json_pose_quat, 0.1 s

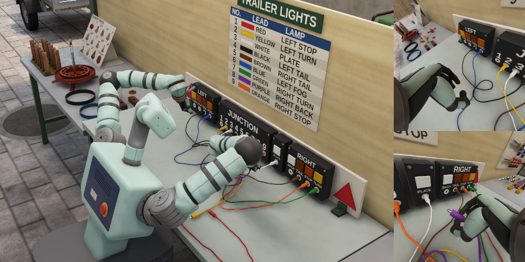R 602 -68 897, 48 27 -84, 52 -86 2, 1, tips 15 29 89, 16 47 91, 6 38 52. L 547 313 992, 33 -30 -90, -17 -95 26, 10, tips 14 -23 91, 15 -56 91, 5 -36 62. Base. Camera -382 -1189 1918, 47 73 -50, 84 -54 0
{"right": {"position": [0.602, -0.068, 0.897], "rotation": [0.067, -0.922, -0.260, -0.278], "gripper": 0.001, "thumb": [0.015, 0.029, 0.089], "index": [0.016, 0.047, 0.091], "middle": [0.006, 0.038, 0.052]}, "left": {"position": [0.547, 0.313, 0.992], "rotation": [0.144, 0.972, -0.059, 0.178], "gripper": 0.010, "thumb": [0.014, -0.023, 0.091], "index": [0.015, -0.056, 0.091], "middle": [0.005, -0.036, 0.062]}, "base": [0.000, 0.000, 0.000]}

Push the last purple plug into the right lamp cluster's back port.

{"right": {"position": [0.632, -0.101, 0.886], "rotation": [0.040, -0.938, -0.184, -0.291], "gripper": 0.000, "thumb": [0.017, 0.045, 0.080], "index": [0.020, 0.031, 0.080], "middle": [0.006, 0.037, 0.052]}, "left": {"thumb": [0.015, -0.023, 0.090], "index": [0.014, -0.055, 0.091]}}
